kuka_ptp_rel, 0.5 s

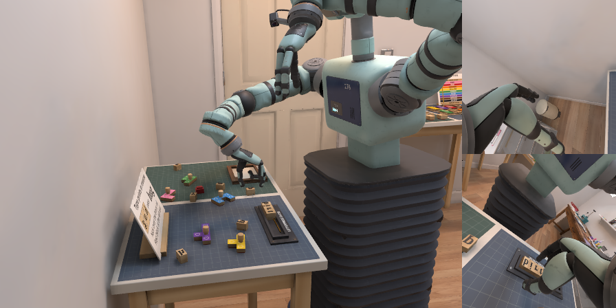R joints 82 16 -66 66 147 -113 -57, 422 60 92, 0 0 -100, -93 36 0, 26, tips 13 13 105, 13 66 106, 5 36 62. L joints 138 93 -99 116 135 -131 140, 436 353 406, 0 1 -100, -64 -77 -1, 81, tips 13 10 103, 18 -89 104, 3 -90 105. Torso joints 230. Base. Camera 706 979 497, -23 -92 -31, -97 25 -4

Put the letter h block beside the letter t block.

R: PTP_REL {A1 -0.01, A2 0.03, A3 0.00, A4 0.09, A5 -0.03, A6 0.04, A7 0.03}
R: GRIP(26.6)
L: PTP_REL {A1 0.04, A2 0.04, A3 -0.01, A4 0.06, A5 0.04, A6 -0.04, A7 0.05}
SET_base({forward 4.3, left 12.0, turn_left -4.43})
